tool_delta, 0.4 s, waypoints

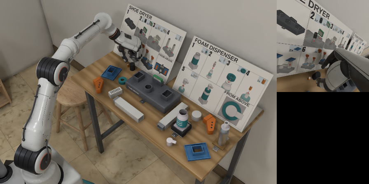R -70 1085 1303, 0 100 0, 100 0 9, 24, tips 21 35 177, 22 98 178, 9 61 106, -14 57 94, -31 56 85. Base. Camera 1966, -2 72 69, 100 3 0

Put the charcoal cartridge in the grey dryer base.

R500500534500500500501t500500500i500500500m500500500r500500500l500499500 B500500500
